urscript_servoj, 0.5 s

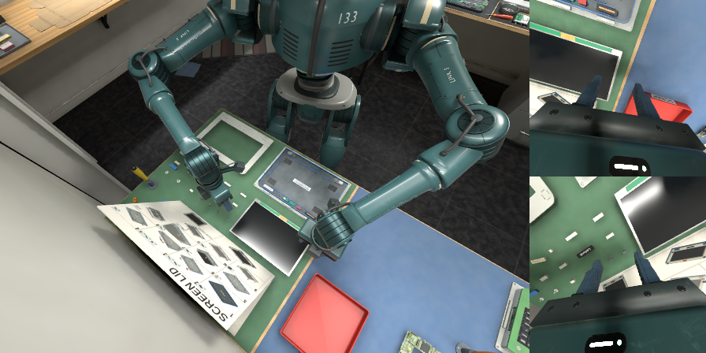R joints 76 39 -93 91 -99 73 -91, 491 -161 98, 3 9 -100, 57 81 9, 56. L joints 92 23 -119 72 -73 62 -152, 539 135 99, -4 -10 -99, 26 96 -10, 56. Torso joints 458. Base. Camera 719 87 802, -43 -19 -88, -33 94 -4
servoj([1.3287, 0.6734, -1.6267, 1.5919, -1.7349, 1.2758, -1.5921]) # right
rq_move(124) # right
servoj([1.6072, 0.4076, -2.0690, 1.2559, -1.2697, 1.0827, -2.6571]) # left
rq_move(124) # left
set_torso([0.458])
set_base([0.000, 0.000, 0.0000])

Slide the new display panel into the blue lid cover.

servoj([1.2668, 0.4624, -1.6578, 1.4426, -1.7887, 1.1988, -1.8095]) # right
servoj([1.4793, 0.2591, -2.0363, 1.0290, -1.2616, 1.0603, -2.7594]) # left
set_base([0.000, 0.000, 0.0001])
